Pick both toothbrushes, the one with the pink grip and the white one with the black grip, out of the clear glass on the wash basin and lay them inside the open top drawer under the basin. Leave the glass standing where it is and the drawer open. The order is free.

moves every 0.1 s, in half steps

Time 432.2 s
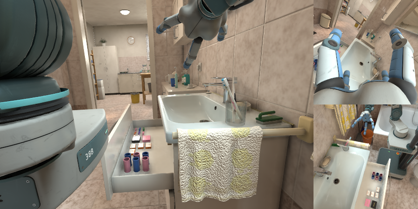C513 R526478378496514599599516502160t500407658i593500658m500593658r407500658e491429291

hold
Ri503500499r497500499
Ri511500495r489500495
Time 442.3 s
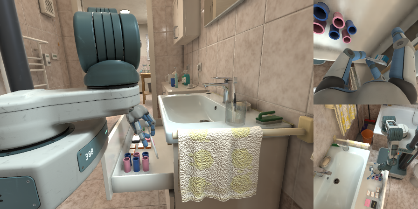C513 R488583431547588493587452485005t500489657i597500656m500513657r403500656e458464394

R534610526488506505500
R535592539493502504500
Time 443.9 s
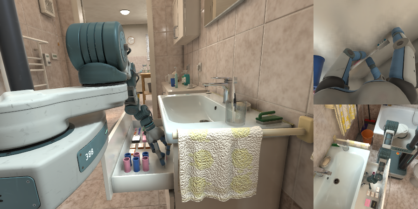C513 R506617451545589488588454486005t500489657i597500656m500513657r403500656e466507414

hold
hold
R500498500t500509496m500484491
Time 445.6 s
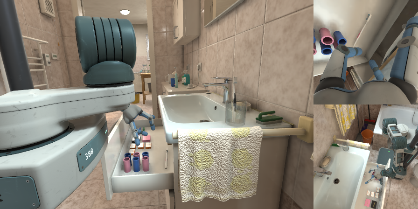C513 R485576439566575495569436465035t500473657i623500639m500527657r377500639e446474401

R525390457520522481500
R547396459521524485500
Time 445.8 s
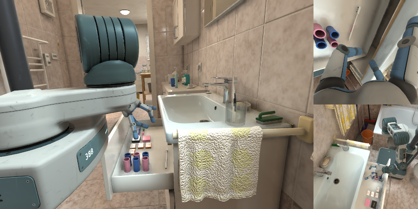C513 R488564435571571496562435455035t500473657i624500638m500527657r376500638e446467396

R563402462520524489500
R576410466519524493500
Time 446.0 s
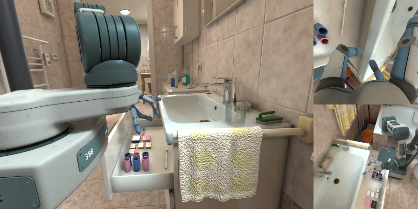C513 R494553431573568495555437445035t500473657i624500638m500527657r376500638e450460391

R584416468518524495500
R592422470516524494500
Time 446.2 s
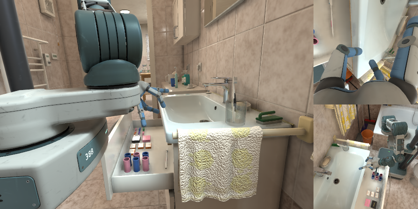C513 R503544428573568494549441437035t500473657i624500638m500527657r376500638e455454386

R596428471514524494500
R600434471512524495500
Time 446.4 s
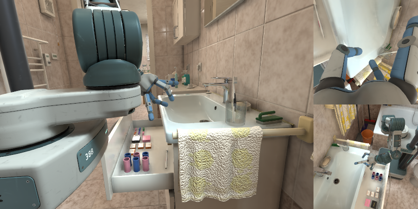C513 R510538425574567492544443431035t500473657i624500638m500527657r376500638e462450383

R602440471511524497500
R606442472509526496500
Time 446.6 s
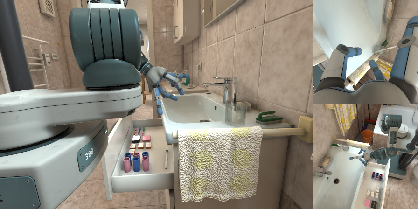C513 R524530421573567487536446424035t500473657i624500638m500527657r376500638e468447381

R607444475507526496500
R607450477506526495500
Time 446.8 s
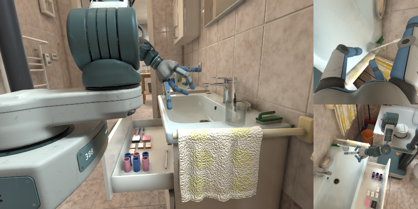C513 R535524419572566482527448419035t500473657i624500638m500527657r376500638e474445380

R603456475504526495500
R592466477502522494500
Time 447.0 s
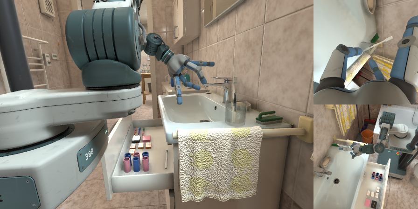C513 R544520416572566477521449417035t500473657i624500638m500527657r376500638e480445381

R579478479502516494500
R557492483501512496500
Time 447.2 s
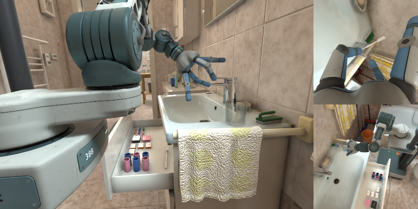C513 R555517413570565471512449415035t500473657i624500638m500527657r376500638e484446382

R536500490
R518504497501502498500
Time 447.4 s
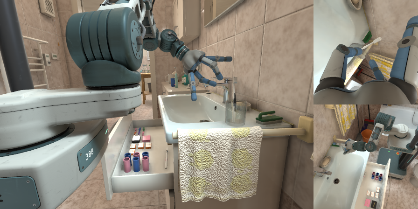C513 R559517412570565469510449414035t500473657i624500638m500527657r376500638e486447383

R509504496
hold
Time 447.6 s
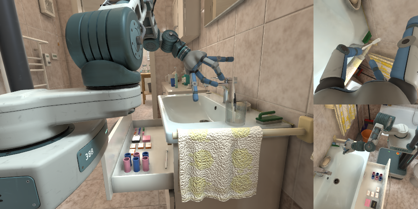C513 R560517412570564469509449414035t500473657i624500638m500527657r376500638e487448383

hold
hold
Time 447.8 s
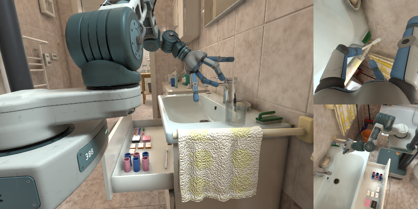C513 R560517412570564469509449414035t500473657i624500638m500527657r376500638e487448383

hold
R507506496
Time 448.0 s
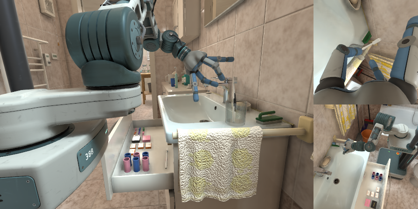C513 R560517412570564469509449414035t500473657i624500638m500527657r376500638e487448383

R517514492
R531528486
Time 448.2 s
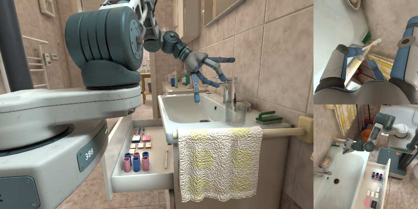C513 R562519411570564469509449414035t500473657i624500638m500527657r376500638e488448383

R540536482502502499500
R543538479e528526489
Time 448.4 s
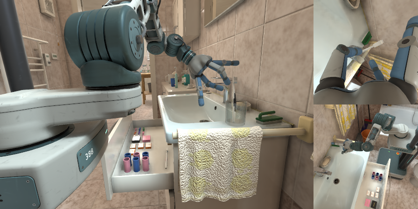C513 R566522409570564469508450414035t500473657i624500638m500527657r376500638e491450383

R538536482
R531528486
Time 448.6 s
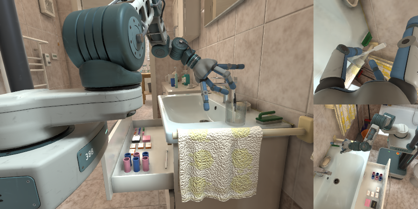C513 R569525408570564469508450414035t500473657i624500638m500527657r376500638e493453382

R521520492
R512512493
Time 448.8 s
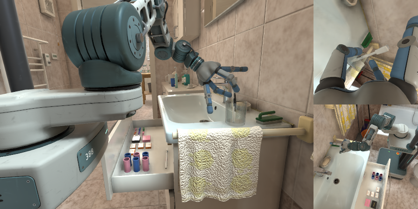C513 R573529406570564469508450414035t500473657i624500638m500527657r376500638e495454382

R507506496
hold
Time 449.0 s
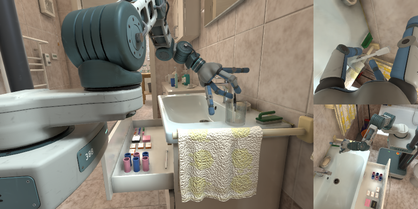C513 R574529406570564469508450414035t500473657i624500638m500527657r376500638e496455381

hold
hold
hold
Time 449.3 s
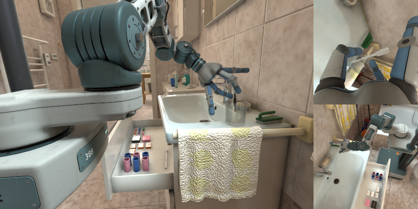C513 R574529406570564469508450414035t500473657i624500638m500527657r376500638e496455381

Rt500505500m500496500
hold
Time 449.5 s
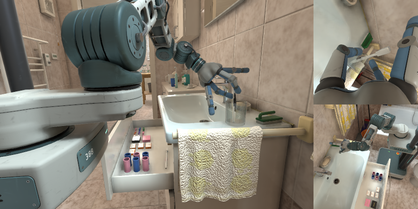C513 R574529406570564469508450414033t500474658i624500638m500526657r376500638e496455381

Rt500505500m500496500
Rt500505500m500496500
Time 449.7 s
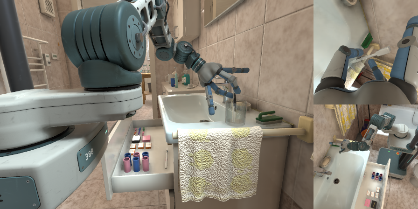C513 R574529406570564469508450414026t500479658i624500638m500523657r376500638e496455381

Rt500505500m500496500
Rt500505500m500496500
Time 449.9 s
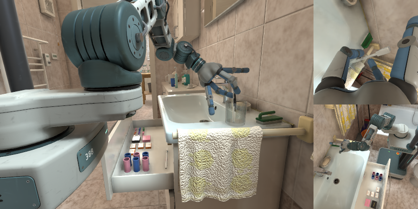C513 R574529406570564469508450414020t500482658i624500638m500521657r376500638e496455381

Rt500505500m500496500
Rt500505500m500496500
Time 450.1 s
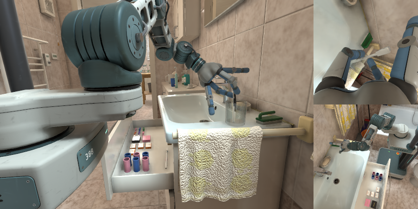C513 R574529406570564469508450414015t500485658i624500638m500519657r376500638e496455381

Rt500505500m500496500
Rt500505500m500496500
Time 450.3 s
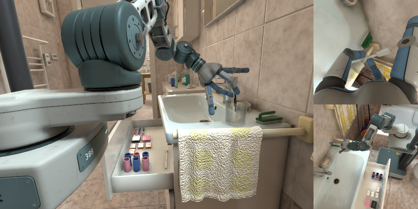C513 R574529406570564469508450414011t500487658i624500638m500517658r376500638e496455381

Rt500501500m500499500
Rt500505497i499500501m500491496r501500501
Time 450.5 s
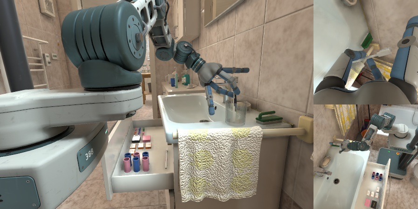C513 R574529406570564469508450414010t500488658i624500638m500517658r376500638e496455381

Rt500510493i496500504m500483490r504500504
Rt500513492i493500506m500479487r507500506
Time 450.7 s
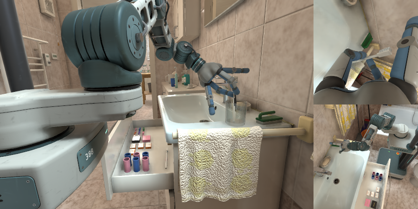C513 R574529406570564469508450414006t500490656i622500640m500515657r378500640e496455381

R500498500i493500506r507500506
R499494502i493500506r507500506
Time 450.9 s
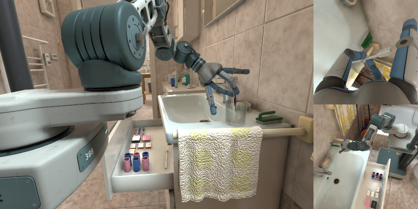C513 R574529406570564469508450414005t500490656i618500643m500515657r382500643e496455381

R501484504i493500505m500480489r507500505
R501474511i493500505r507500505
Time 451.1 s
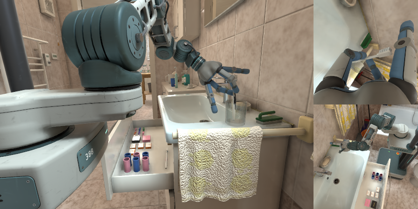C513 R574528406570564470508450414005t500490656i614500646m500515656r386500646e495454382

R501458517
R500442523i493500504r507500504
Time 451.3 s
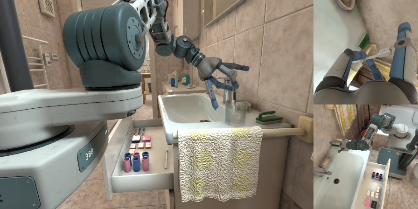C513 R574522409570564470508450414005t500490656i610500649m500515657r390500649e495453382

R499430527
R500430527i494500503r506500503
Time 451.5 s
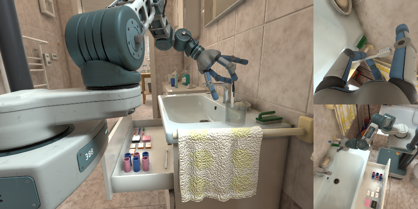C513 R574515412570564470508450414005t500490656i606500652m500515657r394500652e494451384

R502440523i494500503m500480488r506500503
R499458516i493500503r507500503
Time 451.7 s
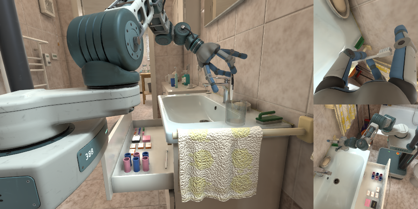C513 R574509414570564470508450414005t500490656i603500653m500515657r397500653e493450386

R500476508
hold
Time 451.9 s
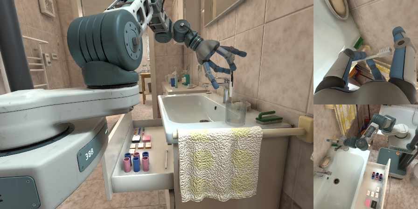C513 R574507415570564470508450414005t500490656i599500655m500515657r401500655e493449387

hold
R500500500
hold
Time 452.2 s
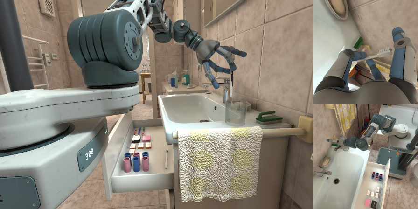C513 R574507415570564469508450414005t500490656i598500655m500515657r402500655e493449387

R493500502500498500500
R482502505499494502500t500511494i499500501r501500501
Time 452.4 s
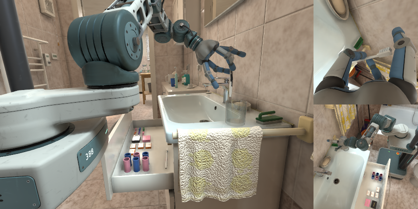C513 R573507415571564470509450414005t500490656i598500655m500515657r402500655e492449387

R457502511499490504500
R430504517496484505500
